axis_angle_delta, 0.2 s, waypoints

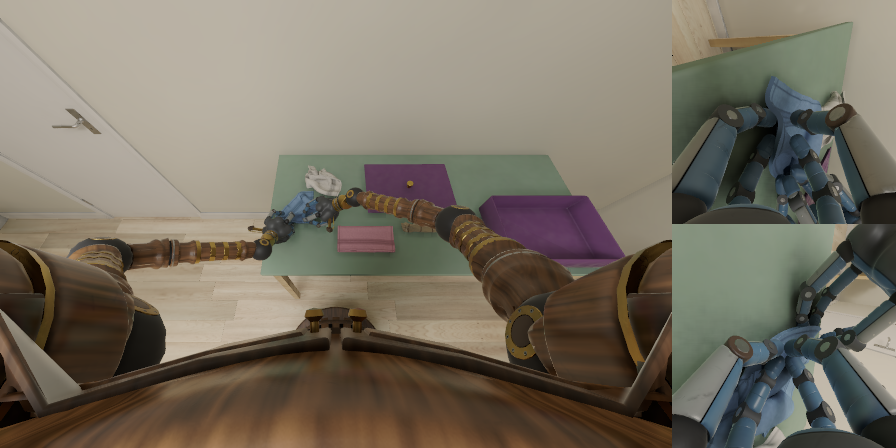R 635 142 834, 0 79 -62, 70 44 56, 8, tips 0 -14 179, 14 0 178, 0 14 179, -12 1 177. L 635 244 831, 81 -14 -58, 52 63 58, 30, tips 0 25 179, 26 0 179, 1 -25 179, -24 0 179. Base. Head 0 62. Camera 101 2 1785, 47 0 -89, 0 -100 0

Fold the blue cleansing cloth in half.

right position: 0.1 0.0 0.0; rotation: 0.86 0.51 0.04 0.1; gripper: 0.7; thumb: 0.0 0.0 0.0; index: 0.0 0.0 0.0; middle: 0.0 -0.1 0.0; ring: -0.3 0.0 0.1
left position: 0.3 0.8 0.0; rotation: -0.03 0.03 -1.00 2.0; gripper: 3.1; thumb: 0.0 -0.1 0.0; index: 0.2 0.0 0.1; middle: 0.1 -0.1 0.1; ring: 0.1 0.0 0.0
head: 0.1 0.0
